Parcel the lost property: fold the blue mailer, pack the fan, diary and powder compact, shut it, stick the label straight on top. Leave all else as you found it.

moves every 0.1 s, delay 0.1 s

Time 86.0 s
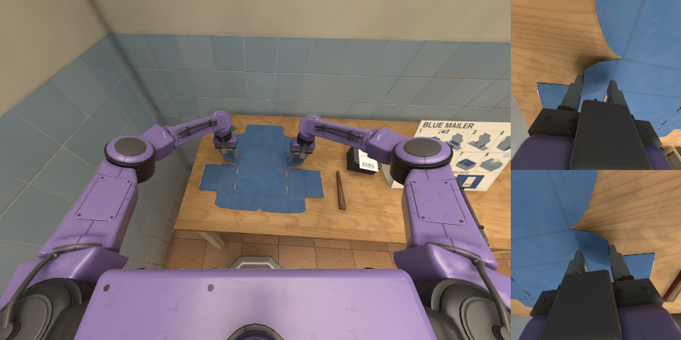C557 R545665371494600501599507492046e586576305 L467664378506600500600494493047e425579310 E500557

R472489503e488498505 L529489499e512498501
R472489502e485498506 L529490498
R471492502e483499505 L529493497
R471498502501500504500 L529498498500500496500
R471504502501500508500 L528503498500500492500
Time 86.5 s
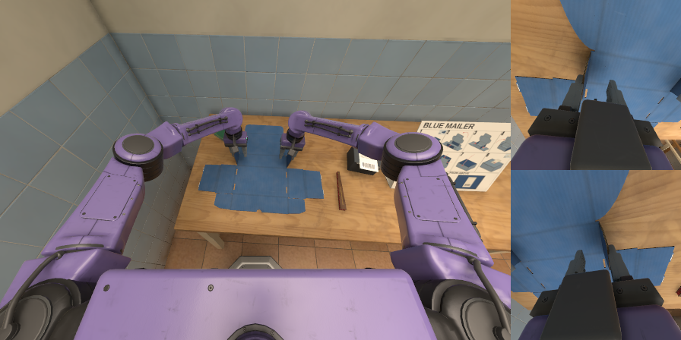C557 R532661371492600501599508492045e581575306 L480661375508600500599492492045e431579310 E500557

R474512502501500511500 L527511499499500489500
R475517501501500512500 L525517498499500488500
R480523501501500510500 L521524498499500490500
R485527501501500508500 L514527498500500492500
R492522501 L508522499
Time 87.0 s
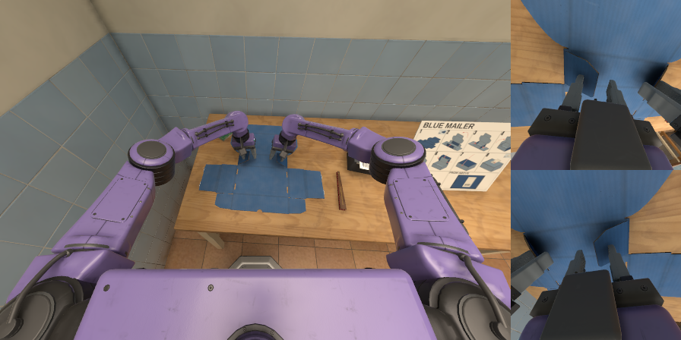C557 R521665372478598502597522493045e577580307 L491665375522598498597478493045e436584309 E500557

R497511501 L503511500
R503493500500500499500 L497494501500500501500
R508482500499500496500e508489500 L492482501500500504500
R517474499499500492500 L482474502500500508500
R526473498499500488500 L474473501501500512500
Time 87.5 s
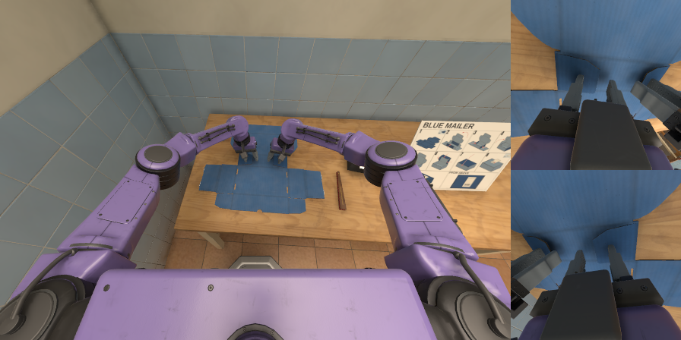C558 R520668372476597502597524493045e576581307 L492668374524597499597476492045e437585309 E500557

R533480496499500488500 L466481501501500512500e485482502
R536489494499500490500 L463489499501500510500e480486501
R528497476499500494500 L469497482500500506500e464487498
R518501457 L477500460
R511502440e544485481 L481502442
